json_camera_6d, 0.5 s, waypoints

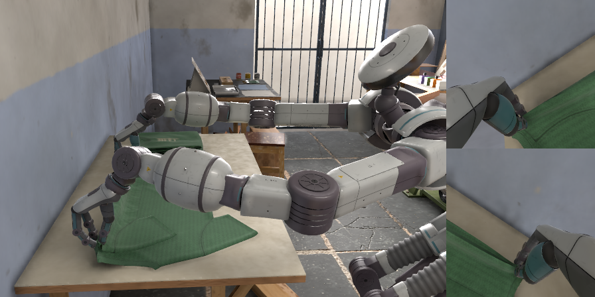R -387 48 1734, 0 95 32, -100 2 -6, 0, tips 20 44 154, 30 64 155, 6 64 154. L -343 241 1147, -1 95 30, 100 -2 7, 0, tips 21 -42 154, 30 -62 155, 6 -63 154. Base. Camera 658, 1 -95 -31
{"right": {"position": [-0.387, 0.048, 1.734], "rotation": [0.066, 0.319, -0.946, -0.998, 0.018, -0.064], "gripper": 0.000, "thumb": [0.020, 0.044, 0.154], "index": [0.030, 0.064, 0.155], "middle": [0.006, 0.064, 0.154]}, "left": {"position": [-0.343, 0.241, 1.147], "rotation": [-0.074, -0.303, 0.950, 0.997, -0.017, 0.072], "gripper": 0.000, "thumb": [0.021, -0.042, 0.154], "index": [0.030, -0.062, 0.155], "middle": [0.006, -0.063, 0.154]}, "base": [0.000, 0.000, 0.000]}

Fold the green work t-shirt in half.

{"right": {"position": [-0.382, 0.041, 1.732], "rotation": [0.066, 0.319, -0.945, -0.998, 0.018, -0.064], "gripper": 0.000, "thumb": [0.025, 0.078, 0.140], "index": [0.028, 0.041, 0.145], "middle": [0.007, 0.056, 0.149]}, "left": {"position": [-0.337, 0.234, 1.146], "rotation": [-0.073, -0.303, 0.950, 0.997, -0.017, 0.072], "gripper": 0.000, "thumb": [0.025, -0.077, 0.140], "index": [0.028, -0.040, 0.145], "middle": [0.007, -0.053, 0.149]}, "base": [0.000, 0.000, 0.000]}
